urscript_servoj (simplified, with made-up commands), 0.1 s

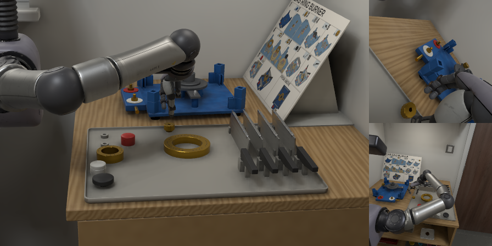R joints 118 63 75 100 -44 -79 -60, 437 -156 62, 1 1 -100, -9 100 1, 39, tips 12 14 104, 20 65 105, 5 65 105, -8 34 55. Torso joints 613. Base. Camera 290 -1520 549, 12 93 -36, 99 -13 2
servoj([2.0582, 1.1076, 1.3150, 1.7420, -0.7745, -1.3723, -1.0509])
rq_move(132)
set_thumb([0.012, 0.014, 0.104])
set_index([0.020, 0.065, 0.105])
set_middle([0.005, 0.065, 0.105])
set_ring([-0.008, 0.034, 0.055])
set_torso([0.613])
set_base([0.000, 0.000, 0.0000])

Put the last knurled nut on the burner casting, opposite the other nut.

servoj([2.0567, 1.1030, 1.3122, 1.7320, -0.7742, -1.3896, -1.0682])
set_thumb([0.012, 0.013, 0.104])
set_base([0.000, 0.000, -0.0001])
